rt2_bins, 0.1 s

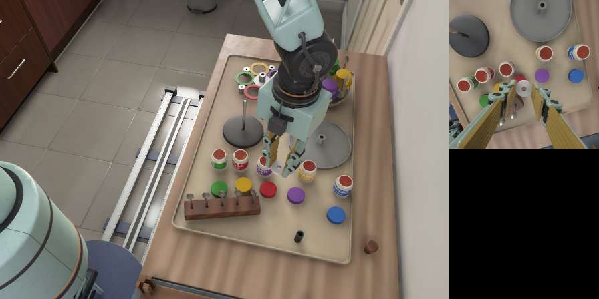R 318 -610 957, -2 -1 -100, -42 -91 1, 35. Camera -180 -590 1684, 57 13 -81, 23 -97 0

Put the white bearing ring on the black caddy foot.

0 144 135 135 128 128 128 217
